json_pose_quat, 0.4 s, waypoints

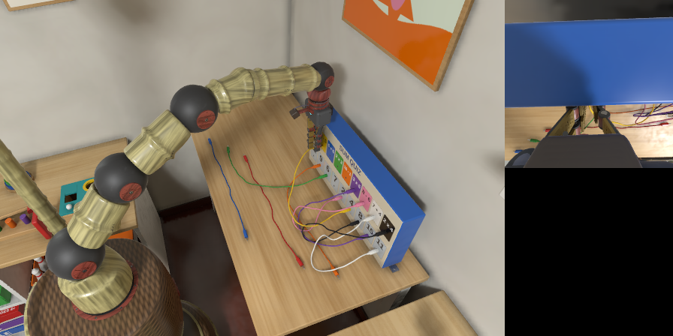R 821 108 163, 3 -1 -100, -16 -99 0, 10. Camera 242 -584 989, 29 62 -72, 88 -48 -6
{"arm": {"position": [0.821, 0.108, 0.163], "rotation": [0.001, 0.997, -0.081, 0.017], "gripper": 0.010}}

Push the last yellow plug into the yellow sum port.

{"arm": {"position": [0.820, 0.108, 0.162], "rotation": [0.002, 0.996, -0.082, 0.020], "gripper": 0.024}}
